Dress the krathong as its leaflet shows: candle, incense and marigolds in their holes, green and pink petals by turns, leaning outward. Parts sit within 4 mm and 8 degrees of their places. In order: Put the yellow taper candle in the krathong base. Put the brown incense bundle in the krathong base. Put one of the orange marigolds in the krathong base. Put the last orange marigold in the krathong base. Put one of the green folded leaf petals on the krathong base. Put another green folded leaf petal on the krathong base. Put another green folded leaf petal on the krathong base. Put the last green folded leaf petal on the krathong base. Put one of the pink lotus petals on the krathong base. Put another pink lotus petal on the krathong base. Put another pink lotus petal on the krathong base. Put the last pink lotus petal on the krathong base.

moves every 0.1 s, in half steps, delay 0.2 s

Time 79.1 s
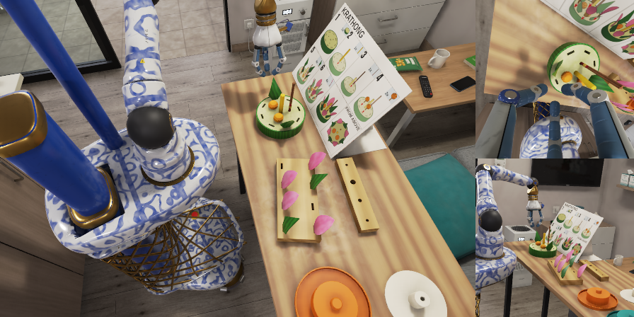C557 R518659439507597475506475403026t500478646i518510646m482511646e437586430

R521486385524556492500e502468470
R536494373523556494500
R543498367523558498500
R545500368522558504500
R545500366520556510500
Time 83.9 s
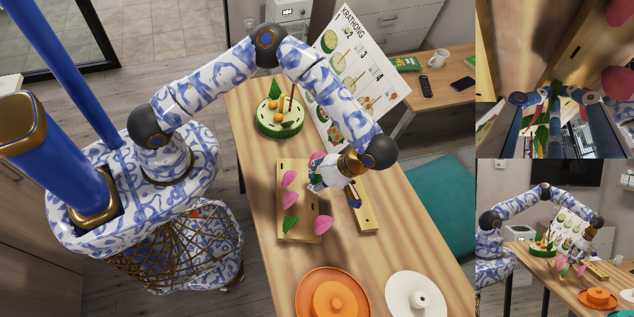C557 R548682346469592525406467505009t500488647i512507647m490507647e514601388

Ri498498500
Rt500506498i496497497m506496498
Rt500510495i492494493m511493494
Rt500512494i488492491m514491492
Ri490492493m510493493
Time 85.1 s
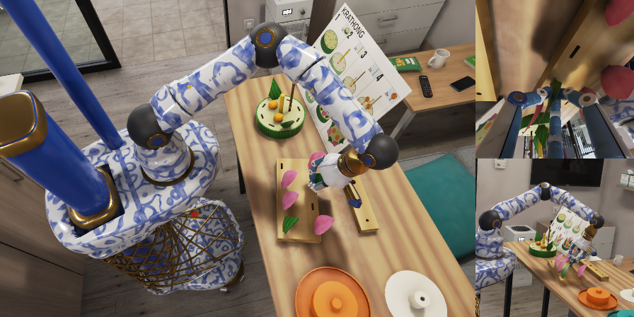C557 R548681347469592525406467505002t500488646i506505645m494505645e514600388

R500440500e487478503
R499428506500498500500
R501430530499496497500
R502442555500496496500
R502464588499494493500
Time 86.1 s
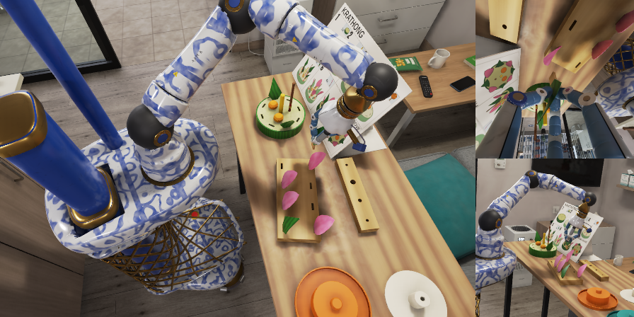C557 R549660374474594521403474497002t500487646i506504645m494504645e499588402

R499506624502488505500
R497510619504488506500
R497514610505488509500e495528529
R498518599505488509500
R499528575504492506500i494491495m506491495
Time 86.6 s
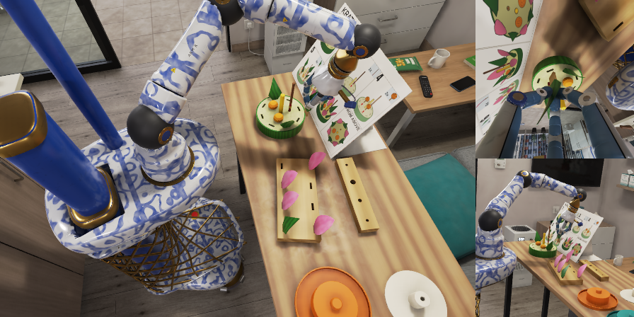C557 R549662406469593518405471486002t500487646i506504645m494504645e490590414

R499532548503496504500
R499530524
R501522507502500501500
R500512500
hold
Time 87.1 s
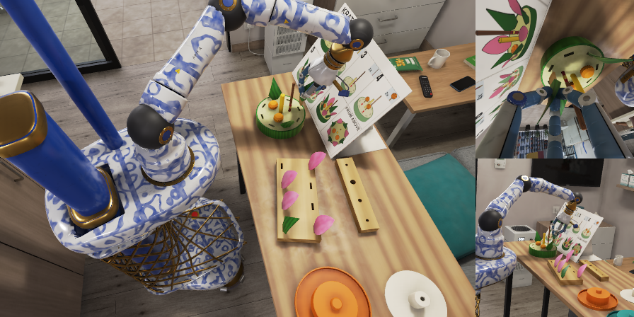C557 R548669421464592517408467480002t500487646i507503645m494504645e491597419

hold
hold
Rt501513494m505491496
hold
hold
R498504499
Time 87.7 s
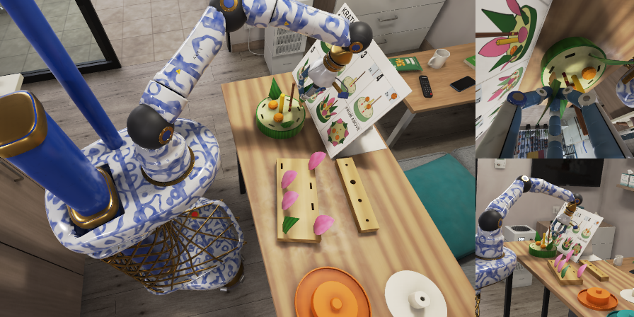C557 R548670421464591518408467480002t500487646i507504645m494504645e491597419

R496510498499502497500t501513493i495491496
R496518498499504497500
R496520498499504497500
R498518499
R498514499t501513493m504490495
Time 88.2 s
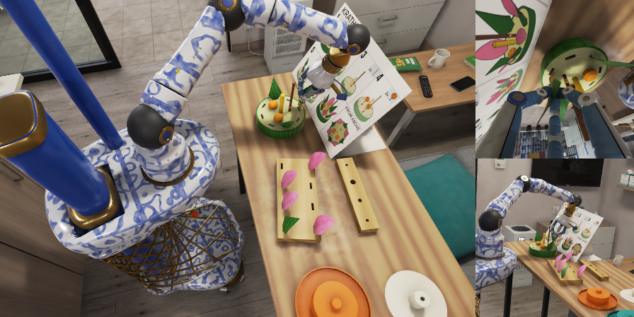C557 R548672420465592518407468482002t500487647i507503645m494504645e490597420

hold
hold
hold
hold
hold
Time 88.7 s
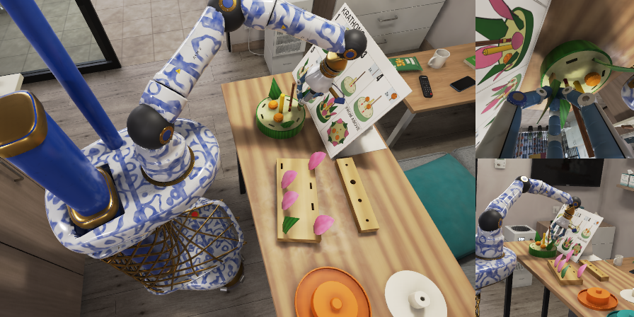C557 R547675420466592518407469483002t500487647i506503645m494503645e490598420

hold
hold
R500508500
R500518500
R500522500
R500520500
R500512500
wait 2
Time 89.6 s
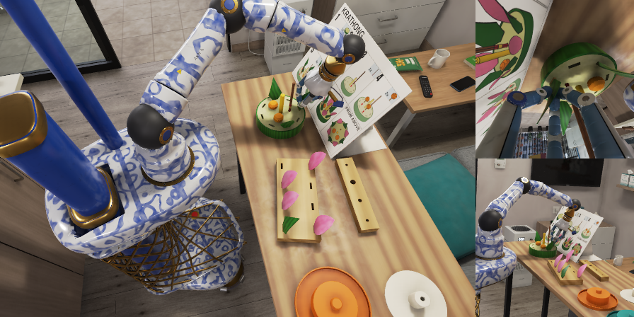C557 R547679420466592518407469483002t500487647i506503645m494503645e491600421

hold
Rt500507497i497496498m502495498
R500498500t500501500i499500500m501500500
R500496500t500499500i501500500m499500500
Rt500499500i502500500m498501500
Rt500498499i502501499
Rt500498499i503501499m497501499
Rt500492499i510506500m490505500
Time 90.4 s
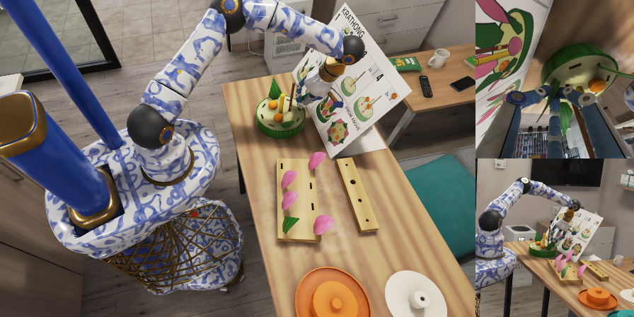C557 R547679420466592518407469483006t500484647i507504646m492504646e491600421

Rt500493500i510506501m491505501
Rt500497500m493505501
R501498498
R503494499m498501501
R504488500
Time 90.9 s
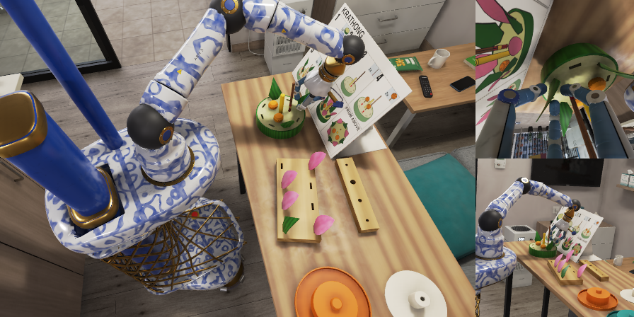C557 R547679420466592518407469483025t500477647i517510646m483509646e491600421

R510476503e504500497
R516466503
R524454501499500497500
R528448494499502493500
R520452468497506483500
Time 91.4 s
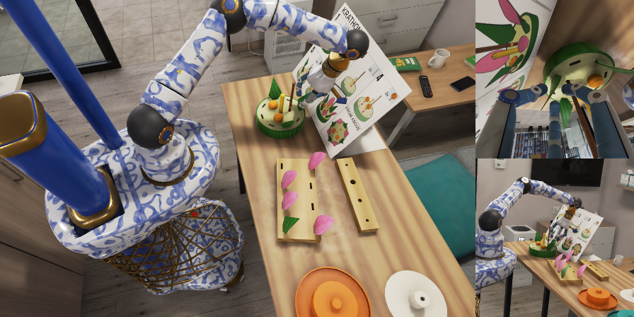C557 R550674421466592518407469483027t500478647i518511646m481510647e492600420

R510460438494510471500
R496474404491512460500e434446512
R486486379489514454500e425446512
R480494363491516455500e435450501
R477496360492514462500
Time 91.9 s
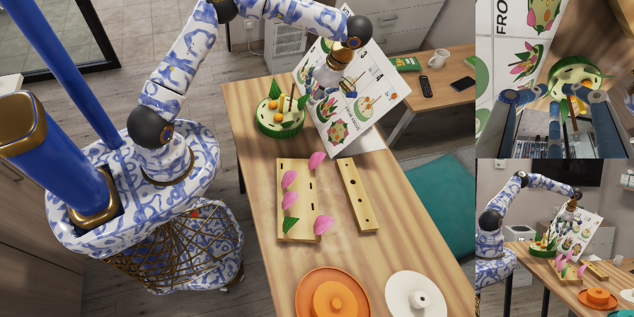C557 R554664409486598516401487490027t500478647i518511646m481510647e485590419

R476500359495512473500
R474500358497510483500
R473500355500510496500
R470500356501508507500e559490435
R468502355505506518500e580504423
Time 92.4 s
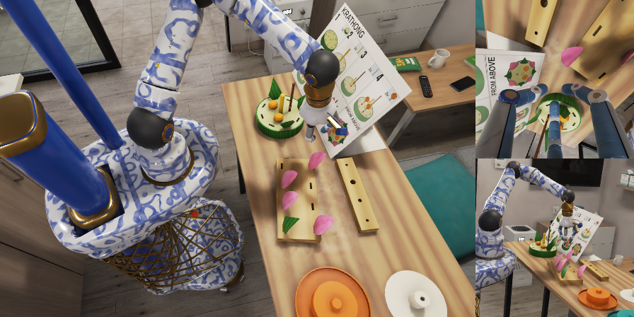C557 R549663373517598513401517502027t500478647i518511646m481510647e477578412

R469502358508504529500e596518409
R469500358510502538500e606534394
R466502361511500546500e605552382
R470508380511500546500e590564388
R473516400510500543500
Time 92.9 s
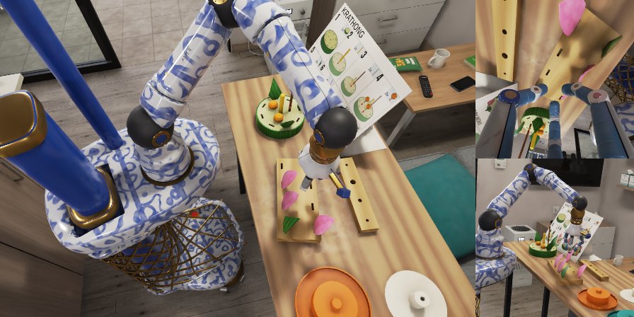C557 R541663336499598518400498507027t500478647i518511646m481510647e498579390

R482520436507500530500
R488518465505500518500
R495510488
R499504497499500502500
R500500500
